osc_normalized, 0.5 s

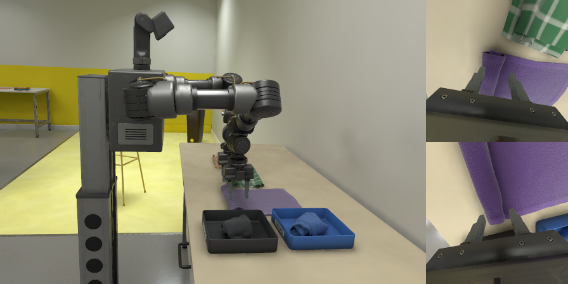R 429 -72 888, 6 -1 -100, 100 -2 6, 52. L 432 128 888, 6 1 -100, 100 -1 6, 52. Base. Camera 159 -1328 1385, 12 97 -22, 99 -12 5

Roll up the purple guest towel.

[-0.076, 0.004, -0.007, 0.005, -0.171, 0.005, 0.05, -0.078, -0.003, -0.005, -0.018, -0.163, 0.003, 0.06, 0.000, 0.000, 0.000]
